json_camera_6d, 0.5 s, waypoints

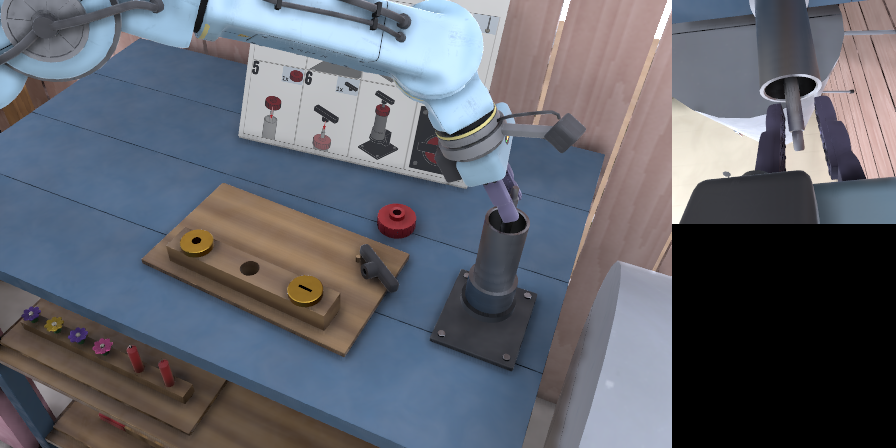R 186 -18 682, 49 73 48, 30 -66 69, 24. Camera 1483, -1 -72 -69
{"arm": {"position": [0.186, -0.018, 0.682], "rotation": [-0.818, 0.196, 0.540, 0.301, -0.655, 0.693], "gripper": 0.024}}

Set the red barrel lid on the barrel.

{"arm": {"position": [0.184, -0.051, 0.653], "rotation": [-0.815, 0.178, 0.552, 0.322, -0.652, 0.686], "gripper": 0.024}}
